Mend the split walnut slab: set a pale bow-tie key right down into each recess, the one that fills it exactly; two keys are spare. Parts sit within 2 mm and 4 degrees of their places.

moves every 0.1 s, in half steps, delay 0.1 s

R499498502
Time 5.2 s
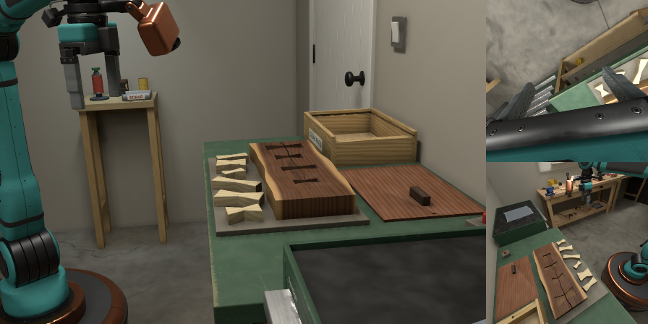C517 R436534462500600500525500597110

E490510
E467536
E436569
E410598
E399609
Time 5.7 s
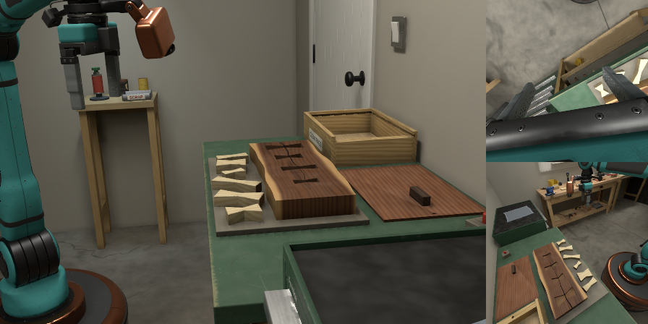C517 R436534462500600500525500597110

E408600
E435571
hold
hold
hold
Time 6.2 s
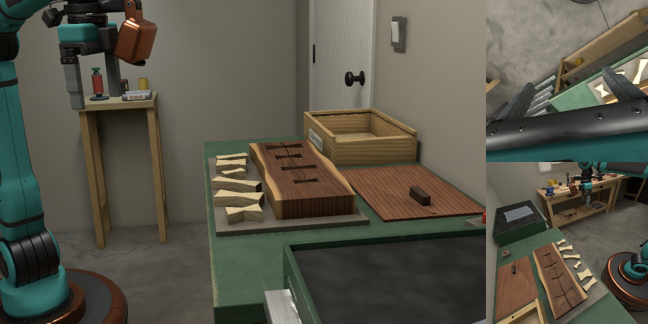C517 R436534462500600500525500597110

hold
hold
hold
R517516508500496492460
R537534513500494484460
R558556518499488473460
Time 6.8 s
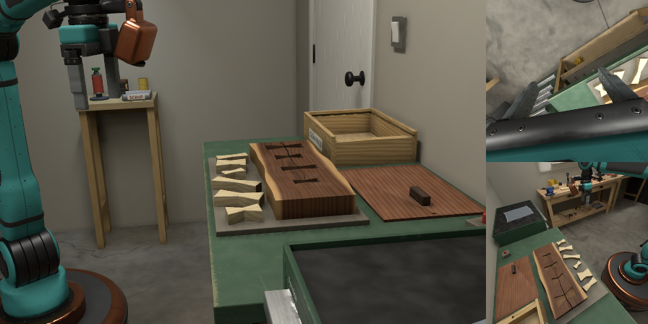C517 R438535462502600500524499597087

R571566520498486466480
R577570522497482460500
R576568522497482456500
R573562522498480456500
R570560521498480454500
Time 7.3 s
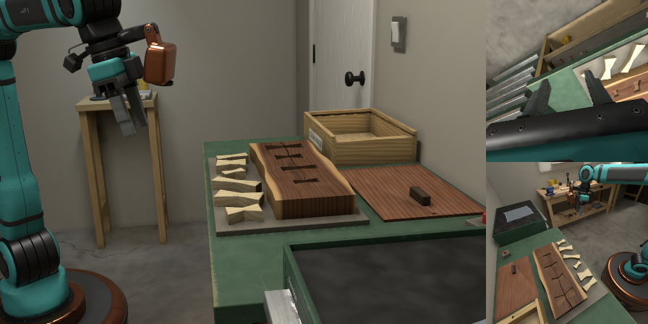C517 R453549466527596501512496599056

R569558521499480454500
R568558521499482454500
R567556521498482456500
R566558521497482456500
R568560521499482456500
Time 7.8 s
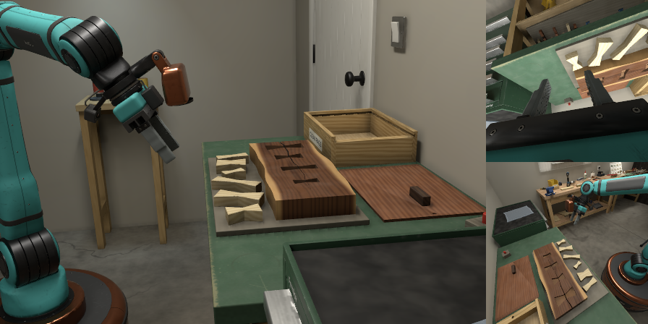C517 R467562470555583506497495600056

R569566521498482456500
R569572521499482458500
R566578519498482460500
R554572515500488472500
R541560511499494482500
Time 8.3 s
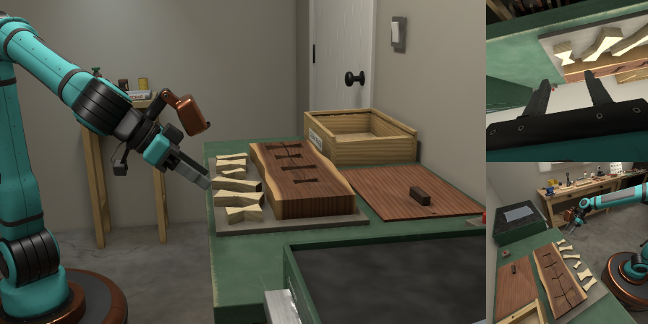C517 R482577474576564514483499598056

R523536508
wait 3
R498498502
hold
hold
R497496504
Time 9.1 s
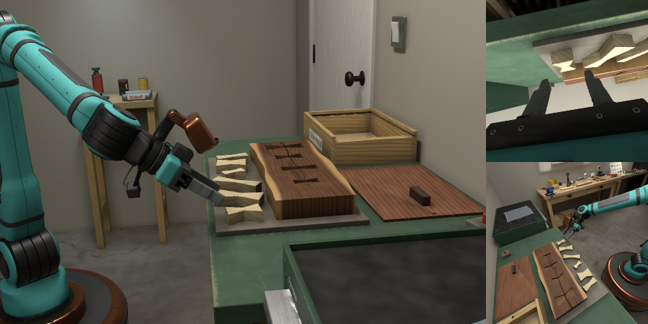C517 R486583475579560515481500598056

hold
hold
R508510502500498500500
R518526501
R522536502
R520538504
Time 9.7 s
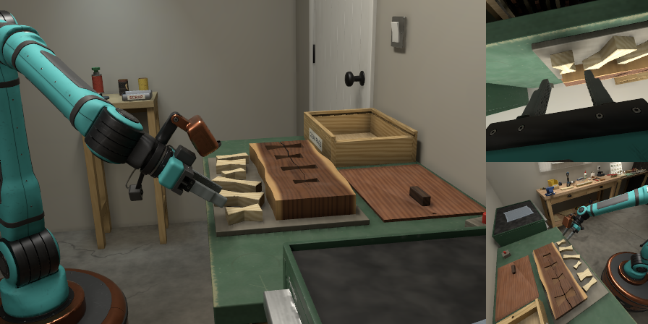C517 R487586475579560516480500598056

R513530505
R509522504
R504512503
hold
R500500502
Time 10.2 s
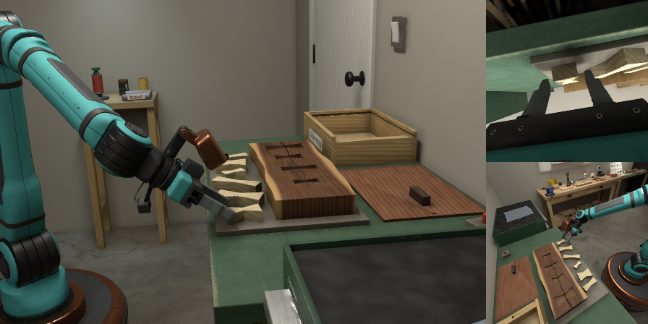C517 R490592475579560516480500598056

R500498502500500500460
R500498502500500500460
R498498502500500500460
R498496502500500500490
R498496502500500500490
R500496502500500500490
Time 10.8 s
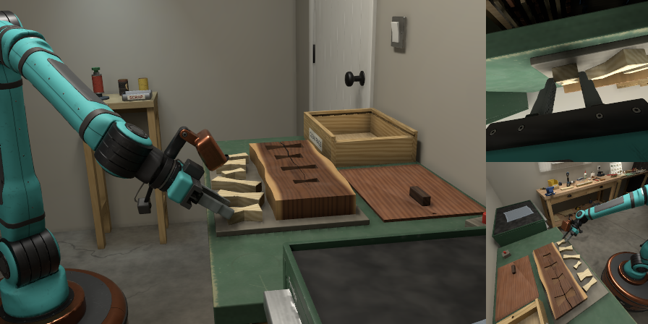C517 R490592475579560516480500598038

hold
R500498502
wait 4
R498474502
R500446502
R500414508
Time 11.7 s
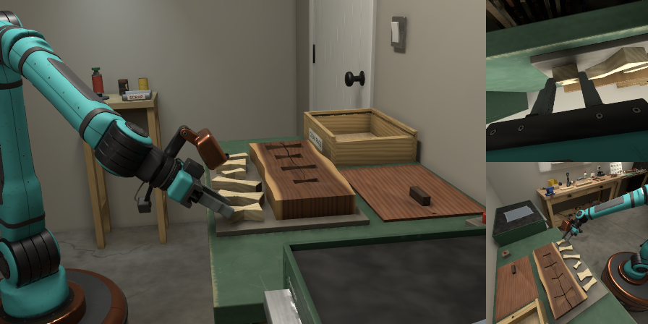C517 R490590475579560516480500598038

R506400522
R518418553500502500500
R530446586500502502500
R541476610500504502500
R544488620
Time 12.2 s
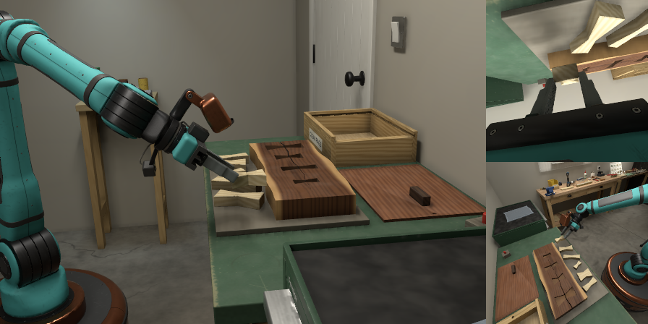C517 R494575484578561515481500598038

R546496623500504502500
R545498622500502502500
R543498623499502504500
R544498623499502504500
R545498623500504502500
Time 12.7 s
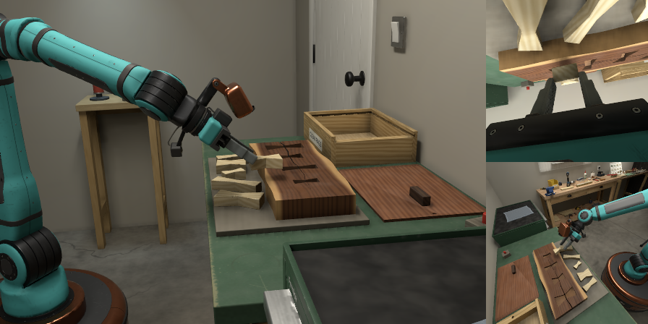C517 R504575509577563513484500599038

R545498621500504502500
R546498622
R545498620500502502500
R542502615500502502500
R538506604
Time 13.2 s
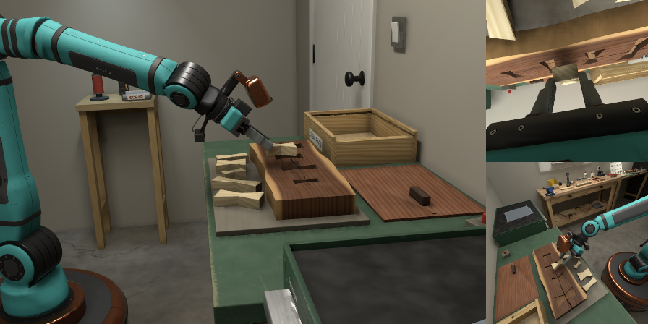C517 R514575535576564510487500599038

R528516578
R518524551502500500500
R507522525
hold
hold
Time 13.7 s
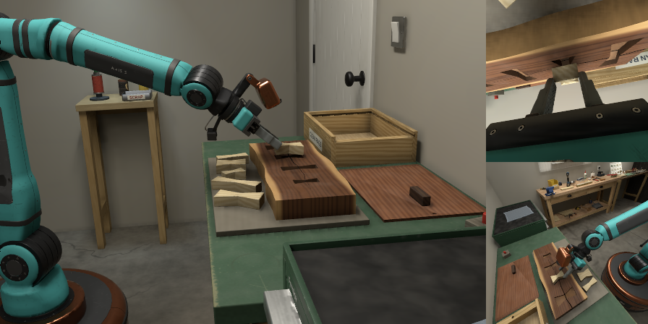C517 R519579548575565510487500599038

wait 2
R498498500
R498502500
R498506500
R498508500
R498508500
R500506500
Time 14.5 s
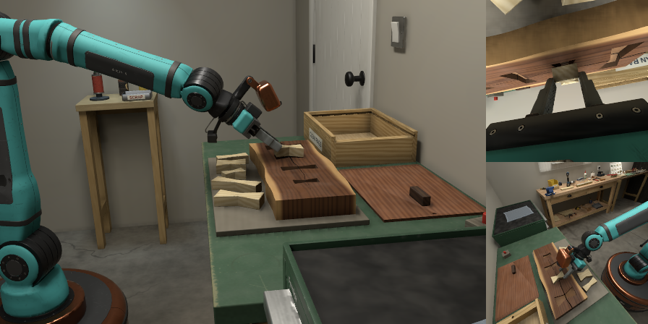C517 R519580548575565510487500599038

R500504500501500496500
R498504500501500492500
R496506499501500490500
R496510499501500492500
R496512499
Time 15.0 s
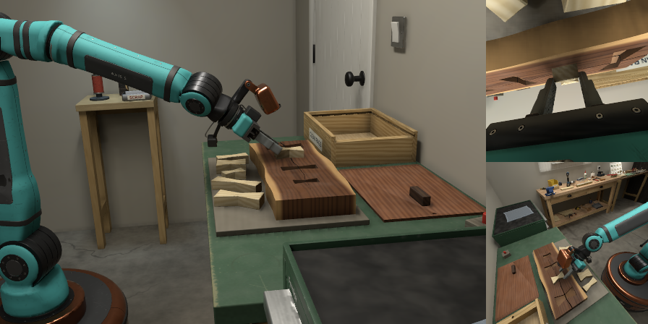C517 R519582548577562510487500599038

R498512500
R498508500500500498500
hold
hold
hold
